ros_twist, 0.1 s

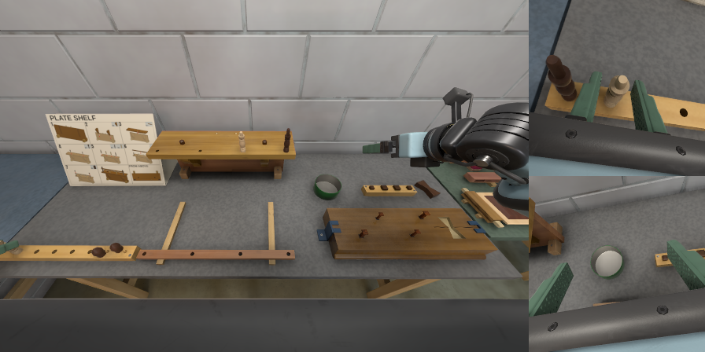R 506 -323 1115, 74 6 -67, 8 -100 0, 110. L 343 750 892, 78 -3 -62, -3 -100 0, 35. Base. Head 0 47. Camera 143 0 1399, 68 0 -73, 0 -100 0

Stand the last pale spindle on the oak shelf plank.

right_twist: {linear: {x: 0.000, y: 0.000, z: 0.000}, angular: {x: 0.00, y: 0.00, z: 0.00}}
right_gripper: {position: 0.110}
left_twist: {linear: {x: -0.004, y: -0.001, z: 0.002}, angular: {x: 0.00, y: 0.00, z: 0.00}}
left_gripper: {position: 0.007}
cmd_vel: {linear: {x: 0.000, y: 0.000}, angular: {z: 0.00}}
head: {pan: 0.00, tilt: 0.00}
